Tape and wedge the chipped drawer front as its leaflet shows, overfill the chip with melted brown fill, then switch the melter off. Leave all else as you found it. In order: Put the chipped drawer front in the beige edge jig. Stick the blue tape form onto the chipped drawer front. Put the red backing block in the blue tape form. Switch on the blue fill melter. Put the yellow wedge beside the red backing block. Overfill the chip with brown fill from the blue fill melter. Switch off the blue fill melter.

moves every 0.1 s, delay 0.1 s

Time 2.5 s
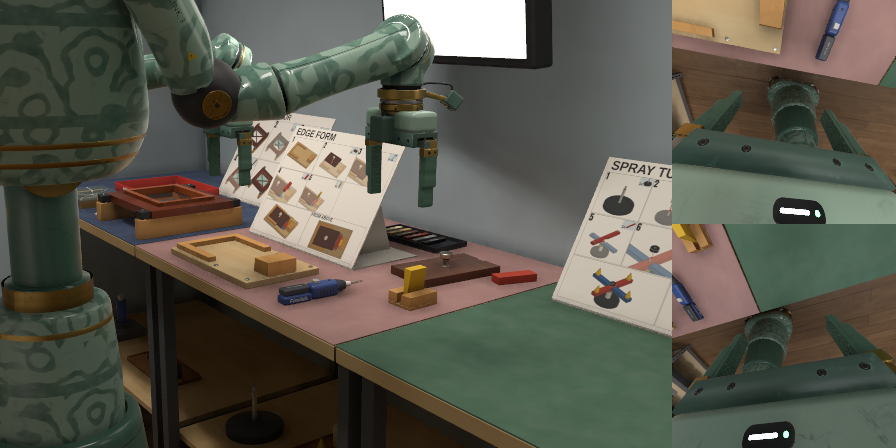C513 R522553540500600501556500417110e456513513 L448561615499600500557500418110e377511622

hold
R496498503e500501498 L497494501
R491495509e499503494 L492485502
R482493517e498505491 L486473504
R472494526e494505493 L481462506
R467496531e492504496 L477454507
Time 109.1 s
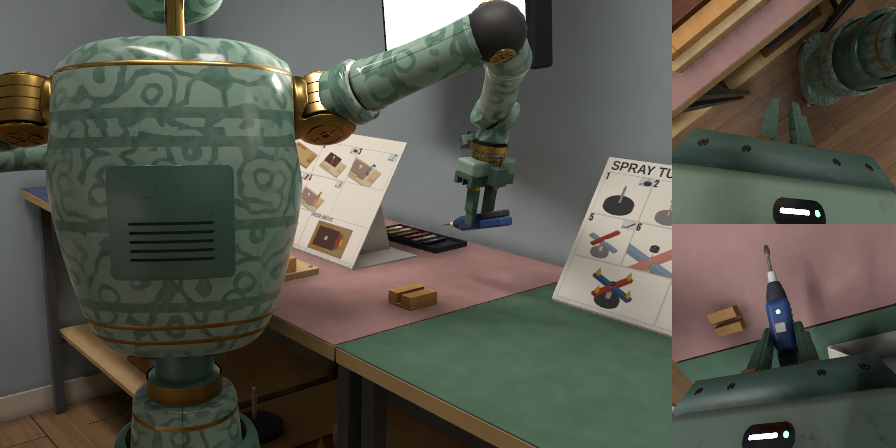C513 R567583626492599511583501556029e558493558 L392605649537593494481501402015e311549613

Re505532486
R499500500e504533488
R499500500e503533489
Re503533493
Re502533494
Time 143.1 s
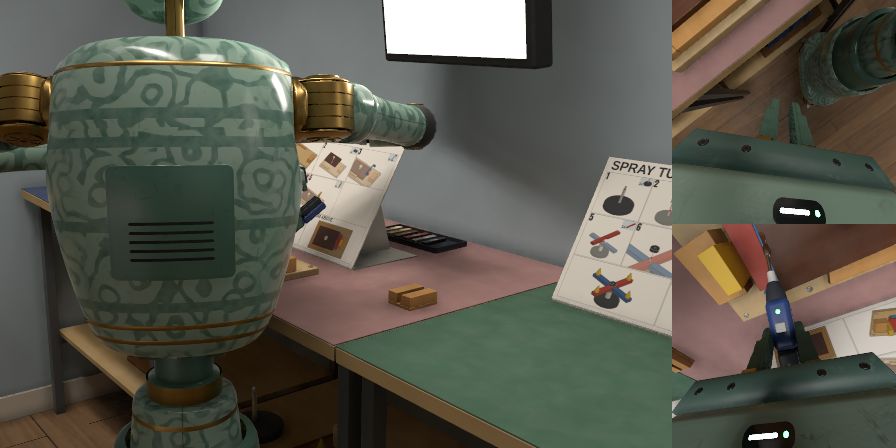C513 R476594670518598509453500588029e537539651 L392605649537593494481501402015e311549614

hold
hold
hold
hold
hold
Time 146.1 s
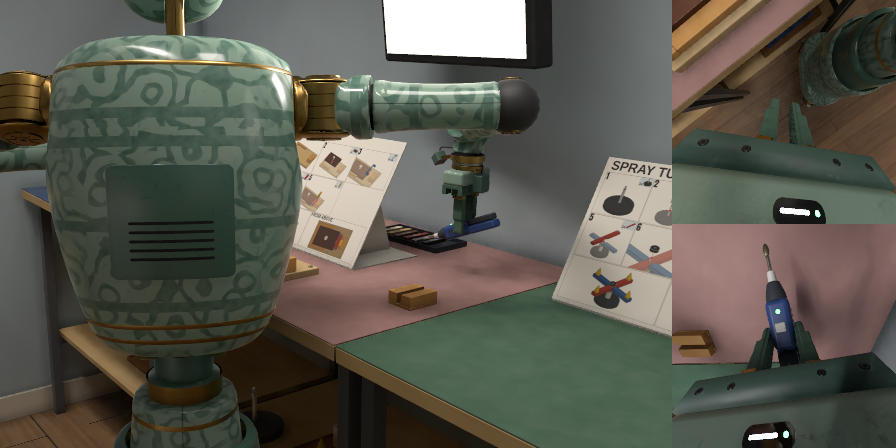C513 R567593657499600502566499575029e571522583 L392605649537593494481501402015e311549613

R510510550501509501500
R501509552501507501500
R494507553501506500500
R488506554501505500500
R485505554501504500500
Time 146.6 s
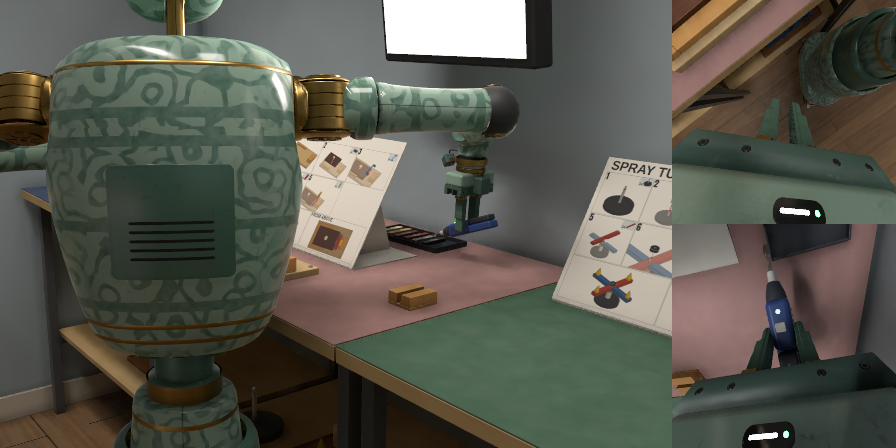C513 R570598683497600502576501565029e569527608 L392605649537593494481501402015e311549613

R483502551
R483500547501501499500e476504546
R483499543
R483499540
R484507531
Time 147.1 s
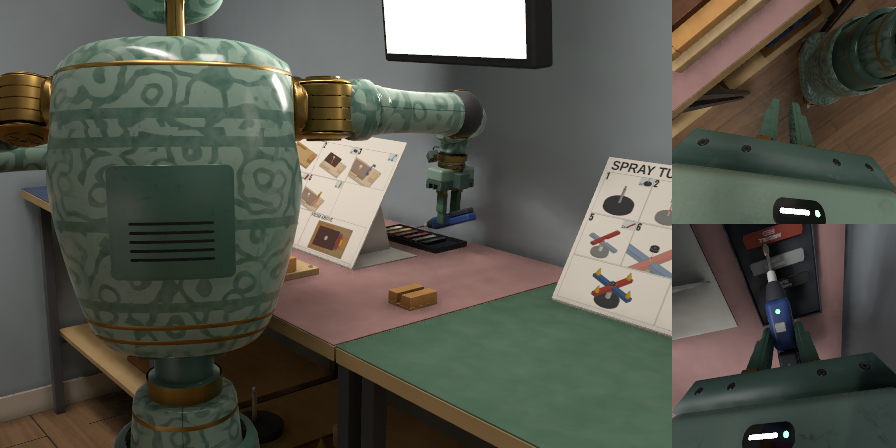C513 R563599707497600503578501562029e557531632 L392605649537593494481501402015e311549614

R487514521
R492514511
R495510505
hold
R498501500
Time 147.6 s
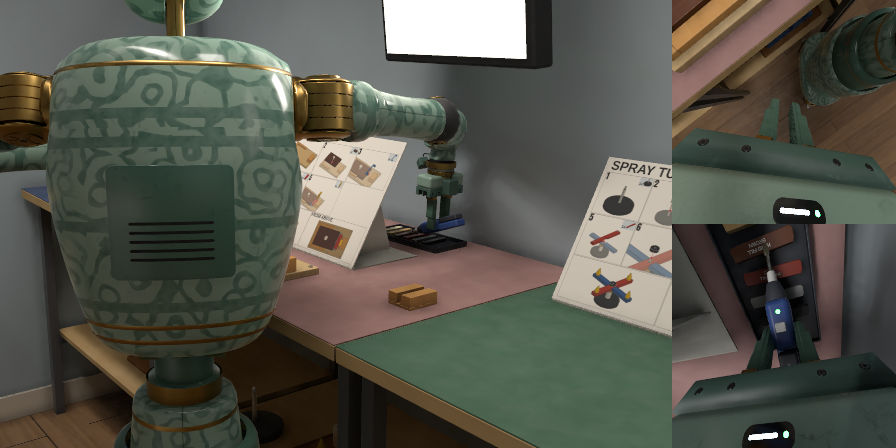C513 R558605715496600504578500562029e548535643 L392605649537593494481501402015e311549614

hold
hold
hold
hold
hold
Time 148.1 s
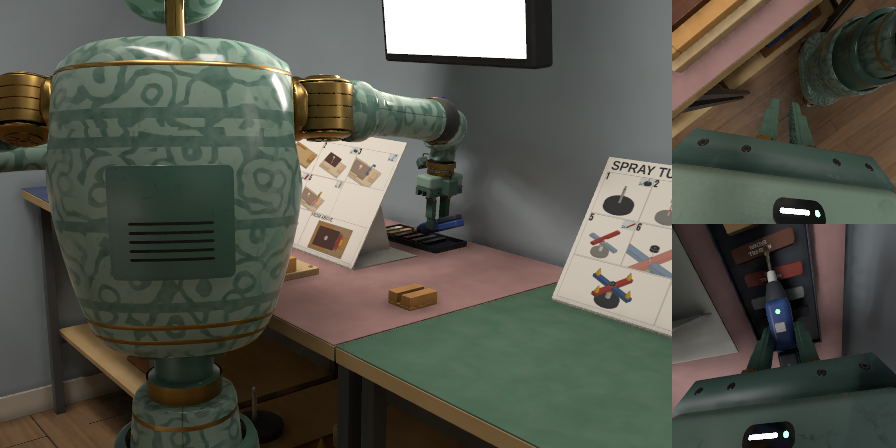C513 R558605715496600504578500562029e548535642 L392605649537593494481501402015e311549614

hold
hold
hold
hold
hold
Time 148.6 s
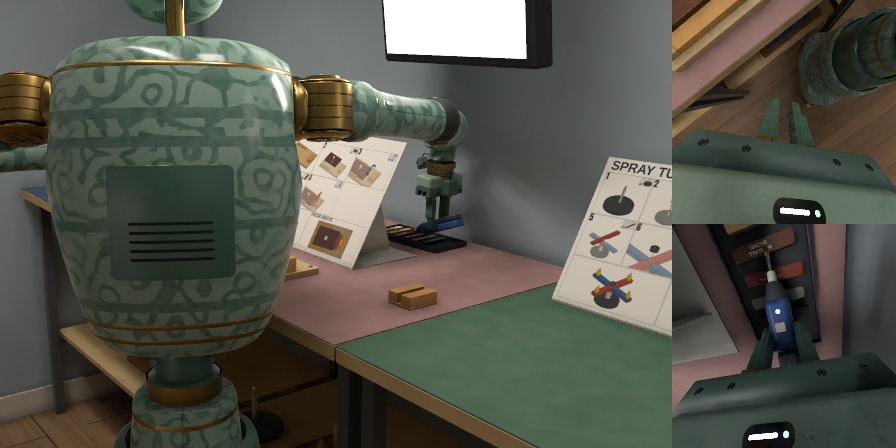C513 R558605715496600504578500562029e548535643 L392605649537593494481501402015e311549614

hold
hold
hold
hold
hold
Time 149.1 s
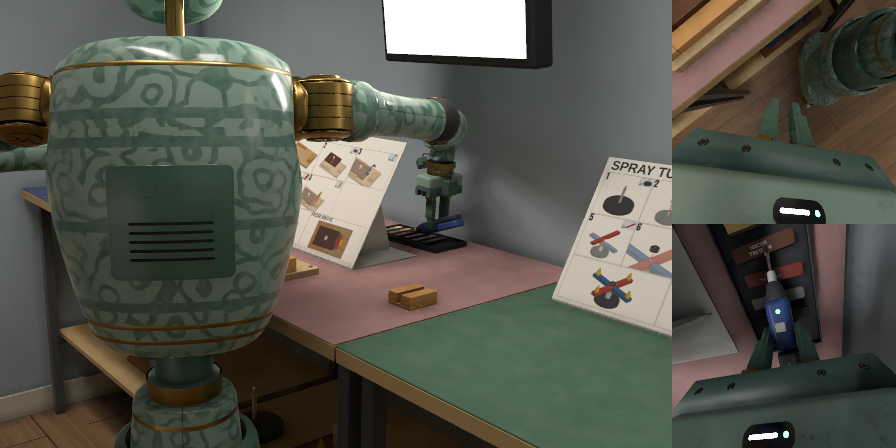C513 R558605715496600504578500562029e548535643 L392605649537593494481501402015e311549614

hold
hold
R500491499
R502482496
R506482485
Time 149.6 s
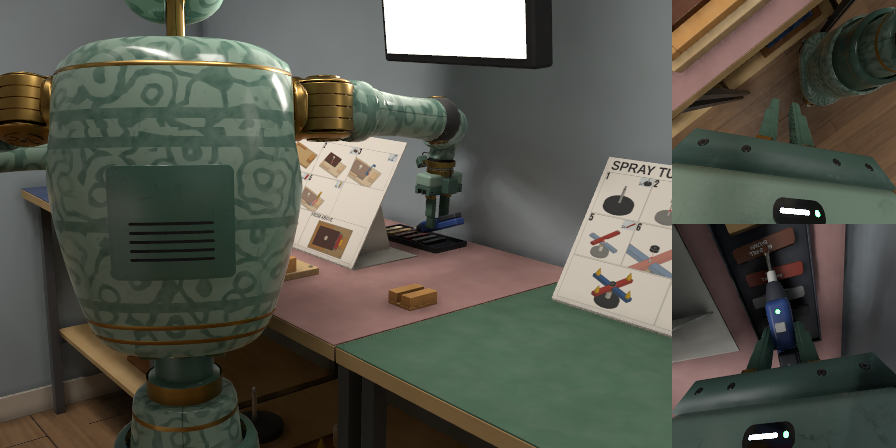C513 R558603715497600503578500562029e548535642 L392605649537593494481501402015e311549614

R511489470
R516495457
R519498450
R518498447499498501500
R515495446499497501500
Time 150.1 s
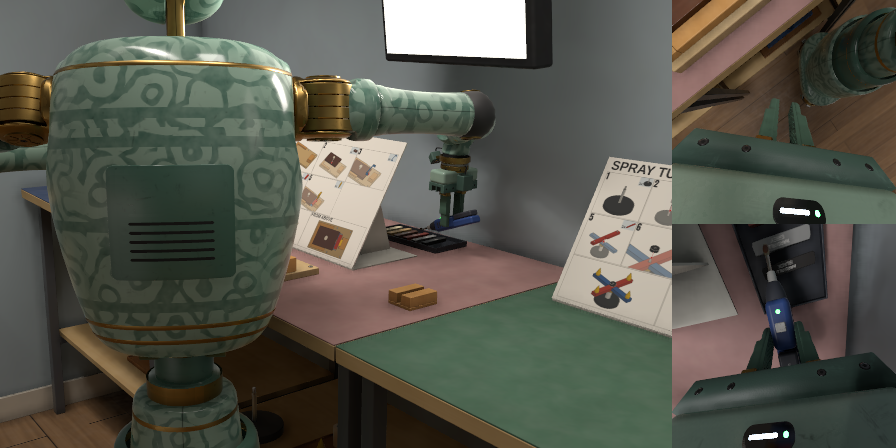C513 R566599696498600504578499563029e561530625 L392605649537593494481501402015e311549614

R513493446499496500500
R510492446499495500500
R504491446499493499500
R496489448499492499500e507492450
R487488450499491499500e503496451
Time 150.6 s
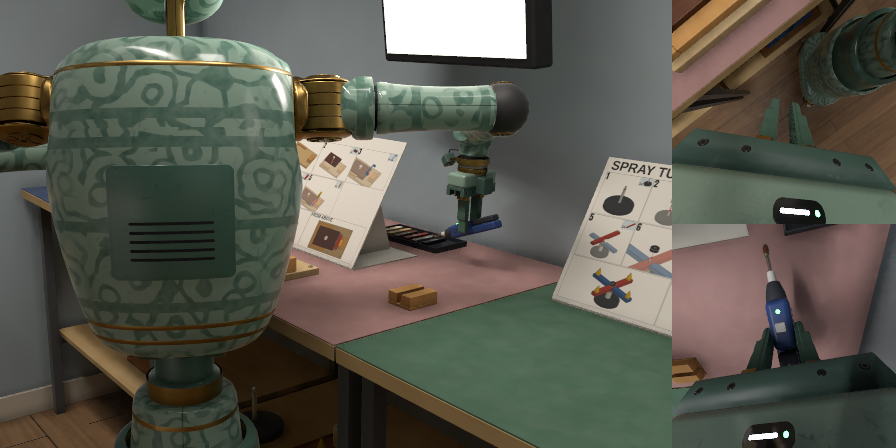C513 R570596669499600503572498570029e570525598 L392605649537593494481501402015e311549613

R479488453498490499500e500495455
R472487459498488498500
R465486467498487498500
R458485477499486498500
R453484486499485498500
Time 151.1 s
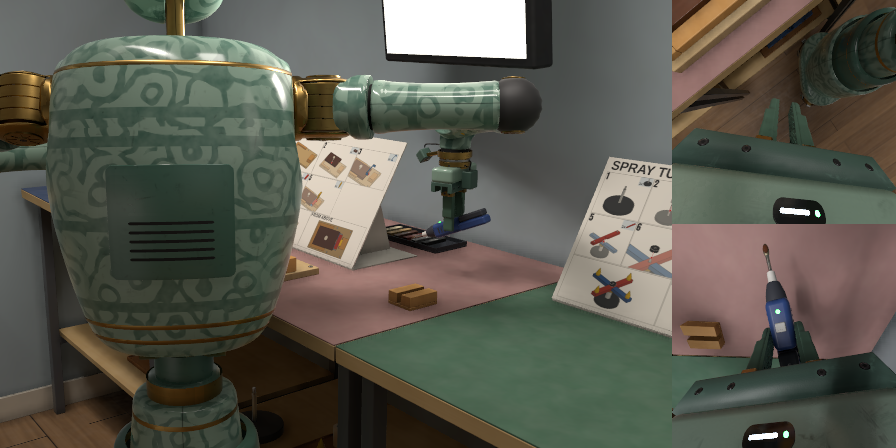C513 R559590649502600502558497581029e570522577 L392605649537593494481501402015e311549613

R450485495499484498500e501501515
R448488501498483498500e503504528
R447491508498482497500e504507541
R448494512499481497500
R449496517499480497500
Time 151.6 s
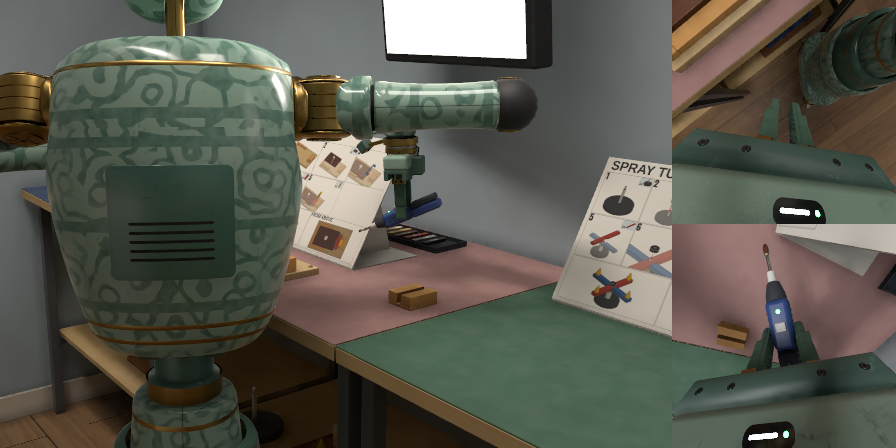C513 R531583648508600502528496596029e571522587 L392605649537593494481501402015e311549614

R450498519499480497500
R450498522499479496500
R451498525499478496500
R453498528500478496500
R455499528500479497500
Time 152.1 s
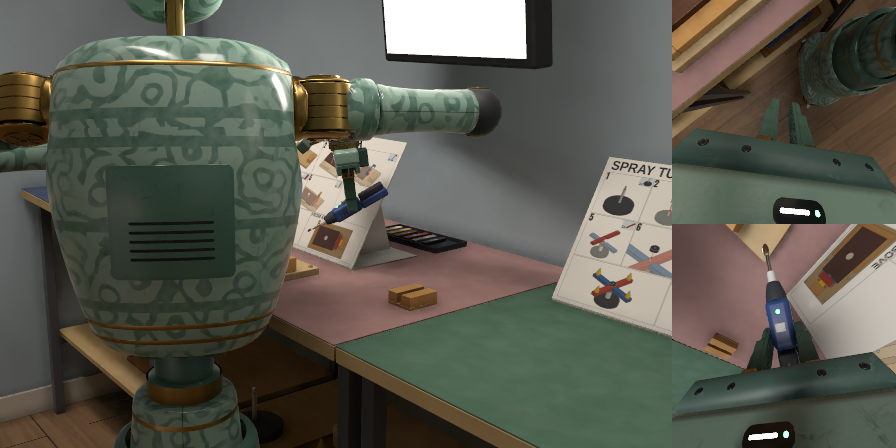C513 R507582658514599504494497600029e564528621 L392605649537593494481501402015e311549614

R456503526500479497500
R458507522500481497500
R462512516500483497500
R466517510500486498500
R475520503500492499500
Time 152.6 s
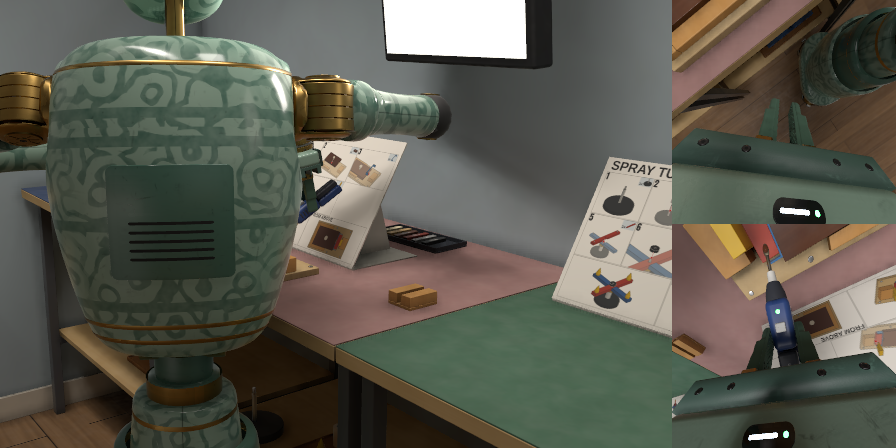C513 R484585670518598508460500591029e544533646 L392605649537593494481501402015e311549614

R484521497500497500500
R492517496
R497511497
R500505499
hold
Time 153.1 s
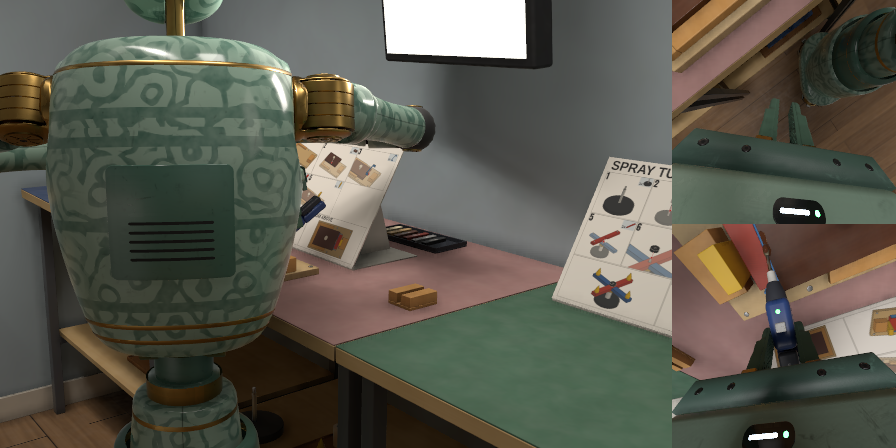C513 R476594670518598509453500588029e537540651 L392605649537593494481501402015e311549614

hold
hold
hold
hold
hold
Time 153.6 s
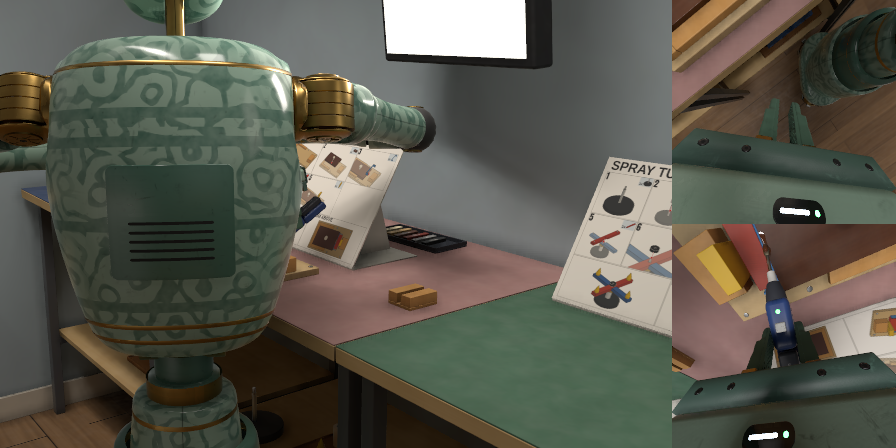C513 R476594670518598509453500588029e537540650 L392605649537593494481501402015e311549613

hold
hold
hold
hold
hold
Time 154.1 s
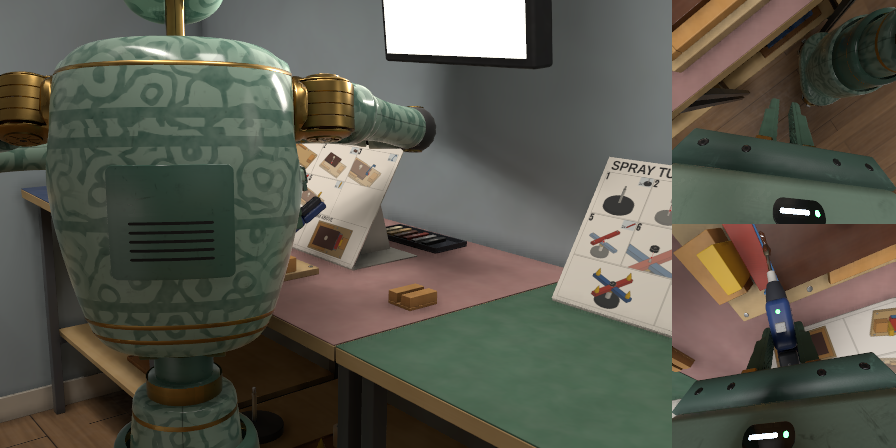C513 R476594670518598509453500588029e537540650 L392605649537593494481501402015e311549613

hold
hold
R500500499
hold
hold
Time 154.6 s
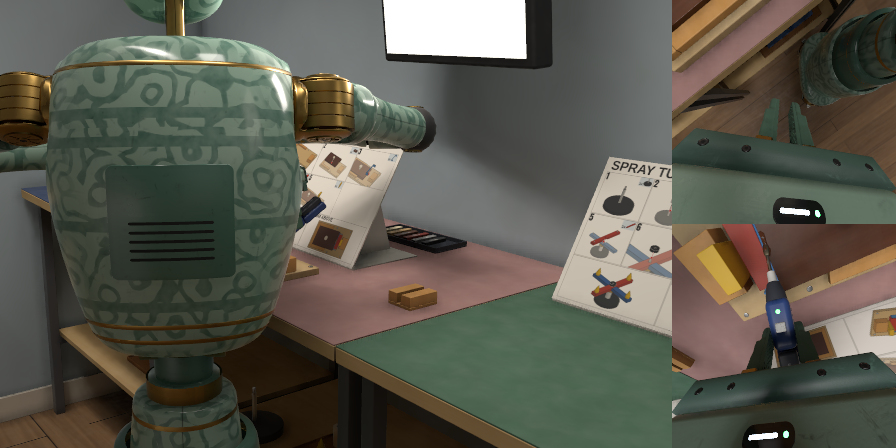C513 R476594670518598509453500588029e537540650 L392605649537593494481501402015e311549613

hold
hold
R500491500
R501482500
R502480500500507501500
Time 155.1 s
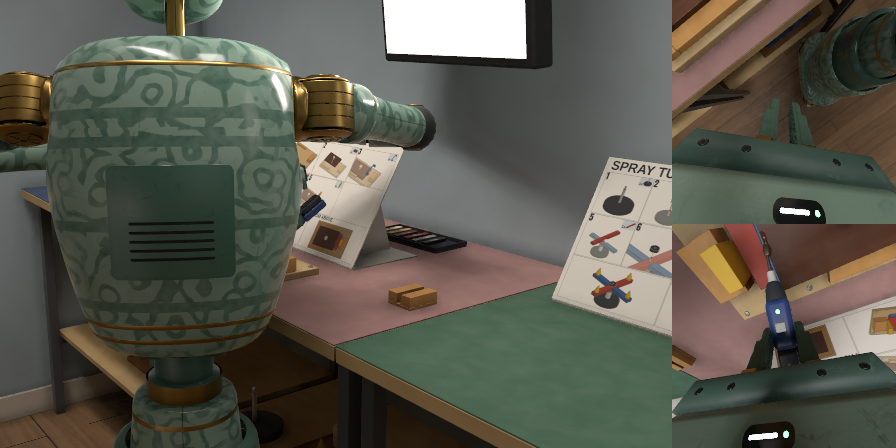C513 R476593670518598509453501588029e537539651 L392605649537593494481501402015e311549614

R504484500499515504500
R507489500498522506500
R510493500498525507500
R512495500498526507500
R512494501499527507500
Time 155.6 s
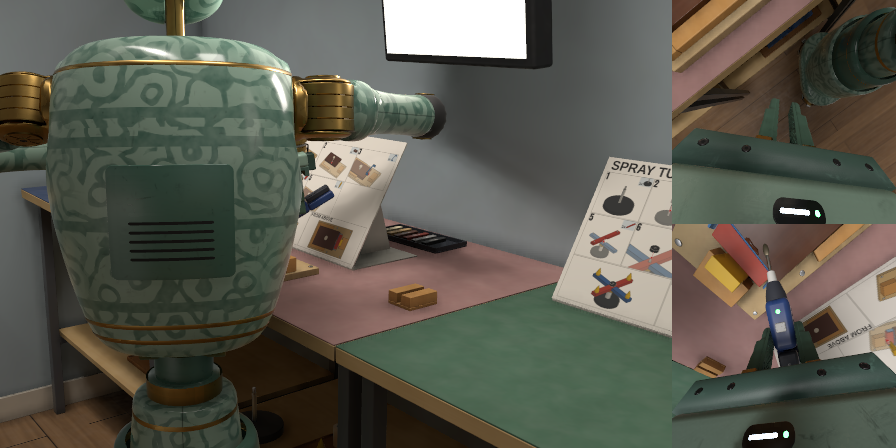C513 R479586670511599502484500599029e542533648 L392605649537593494481501402015e311549613

R512494501500527508500
R513494502501526508500
R514494502501525507500
R514493503502524507500
R512493503502521506500
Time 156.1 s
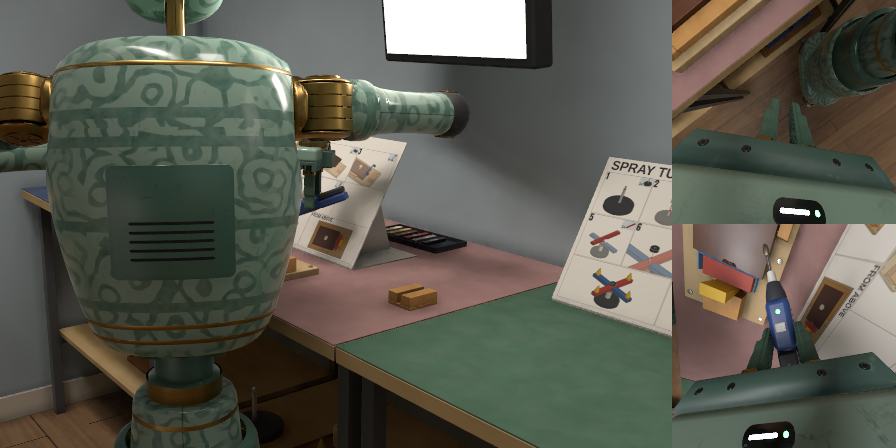C513 R486583671497600500531501595029e552531639 L392605649537593494481501402015e311549613

R510494503502516504500
R506496502501509502500
hold
hold
hold
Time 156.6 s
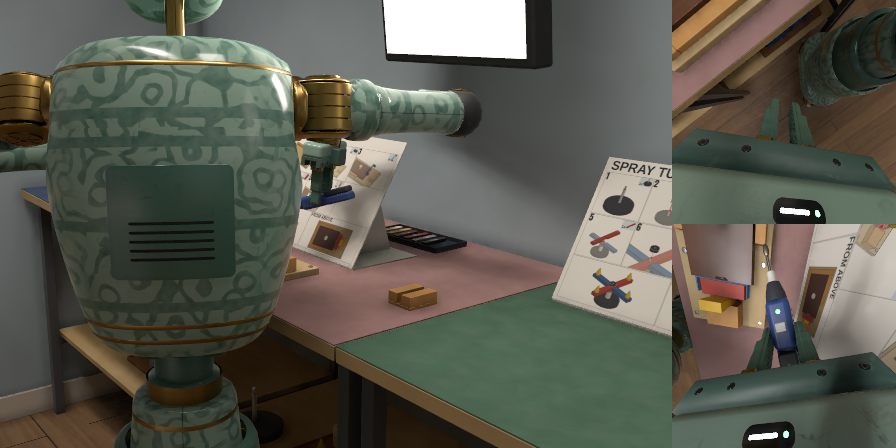C513 R490581672491600504549501587029e557530633 L392605649537593494481501402015e311549613

B500502498
B500506492
B500513482
R499499499 B501521473
B501528463
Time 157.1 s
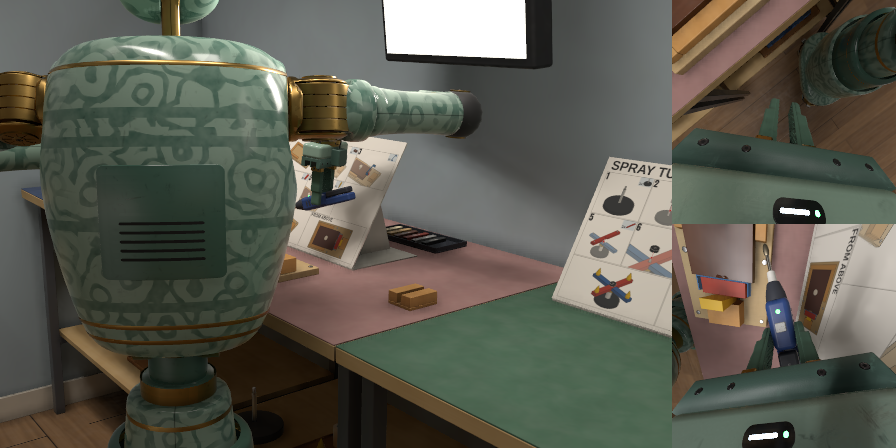C513 R490581671491600504551501586029e556530629 L392605650537593493479501402015e310549616

B502535455
B502541446
B503546439
B503551433
B504555428
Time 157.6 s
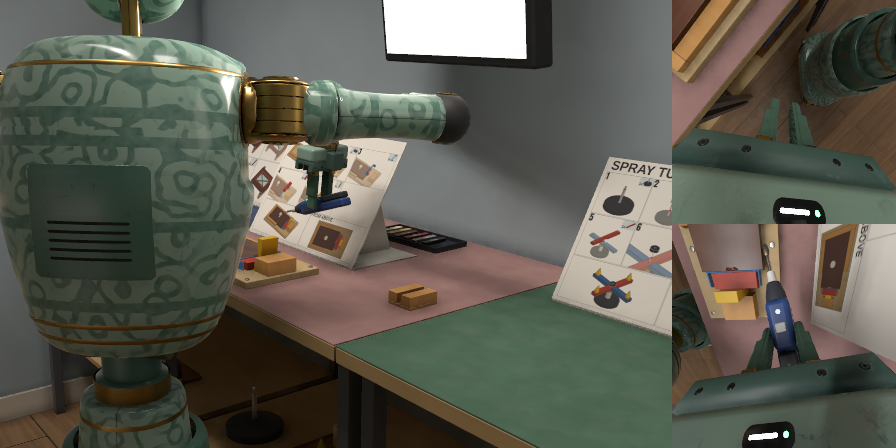C513 R489581657492600506567501574029e547530607 L388605656535593486460501408015e303549637

B505559422
B505562419
B505564417
B505565415
B506564416
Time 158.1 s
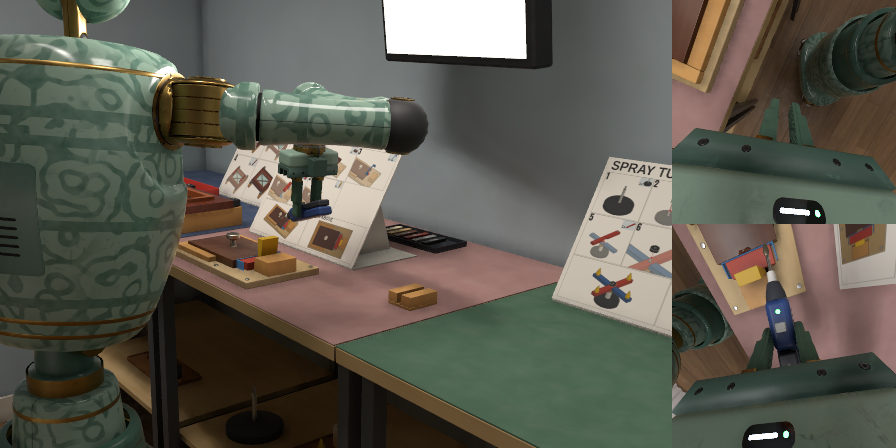C513 R482581638494600508586501552029e524530574 L386605666529593476435501424015e298549671

B506564417
B505561420
B504559422
B504556427
B504552433
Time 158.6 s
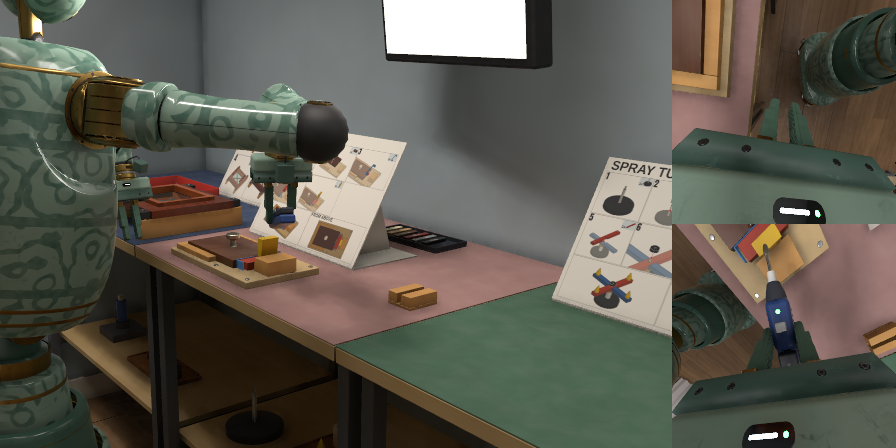C513 R472581624496600509596501527029e491530548 L386605676522593469417501444015e304549708

B503547439
B502540446
B502535454
B501528463
B501521472
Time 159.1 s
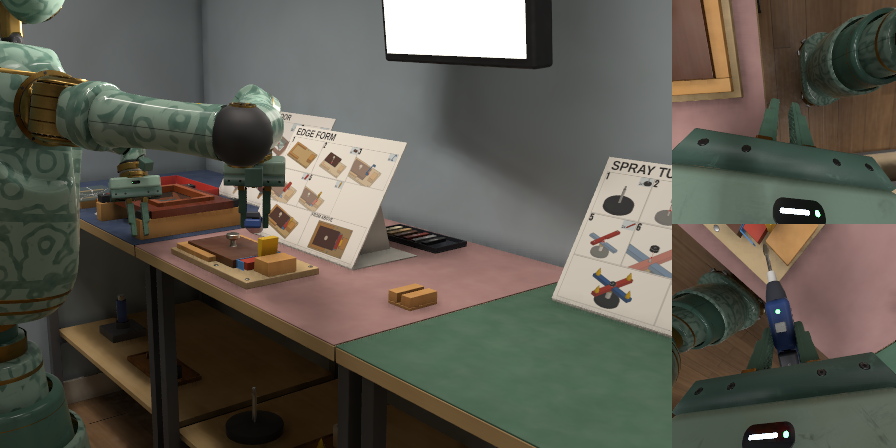C513 R460581614499600509600501505029e464530536 L389605684514593465407501464015e315549732

B501514482
B500507491
hold
hold
hold
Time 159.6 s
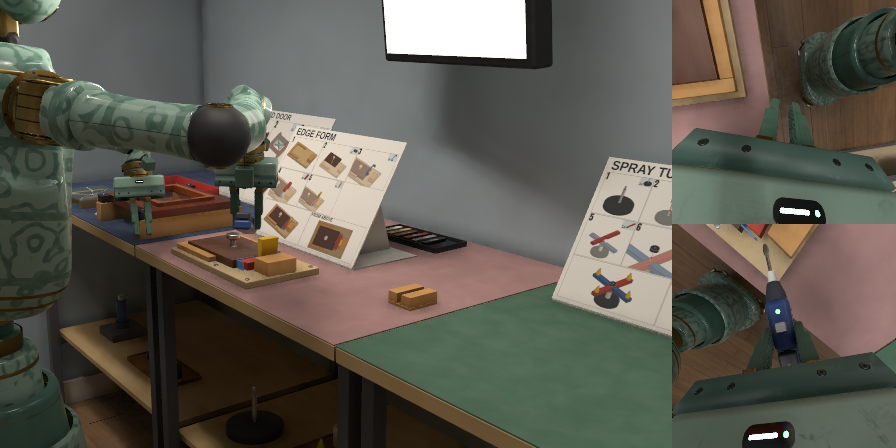C513 R458581612499600509600501500029e456530534 L390605686513593465405501468015e319549739

hold
R506503501502506500500
R514509502504513499500
R523515503506521498500
R530519505508527497500
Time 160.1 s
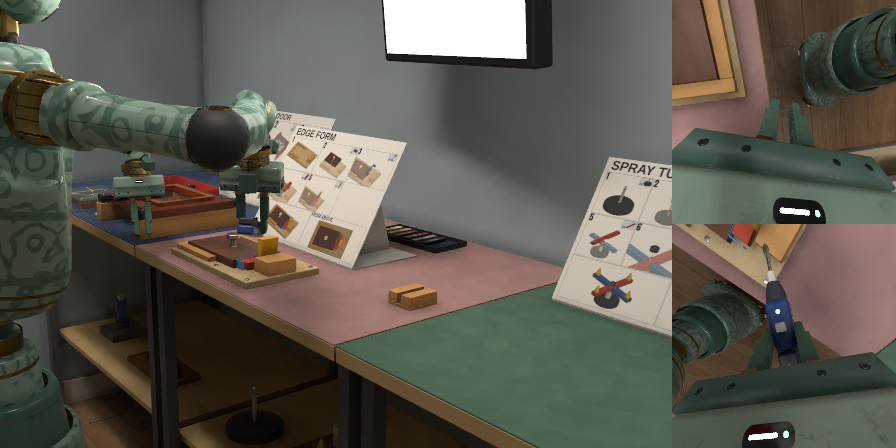C513 R462584613501599513599501488029e456531533 L390605686513593465405501468015e319549738

R535521505509530496500
R538522504508531495500
R540523503508532494500
R540524502508532494500
R538525501507530493500
